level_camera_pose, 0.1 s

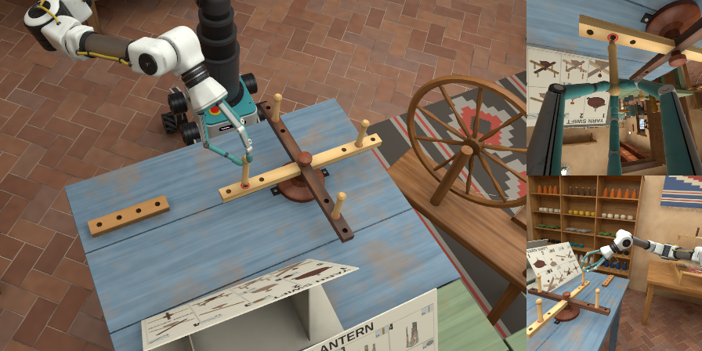R 9 991 717, 54 64 -55, 84 -40 35, 16, tips 0 -14 198, 13 7 199, -12 8 198. Base. Camera 1187, 4 83 56, 100 -5 0
R502748429554564445584460535016t500500500i500500500m500500500 B500500500

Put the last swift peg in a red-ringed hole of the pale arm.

R502750429555564446584458535001t500512496i482490492m519491492
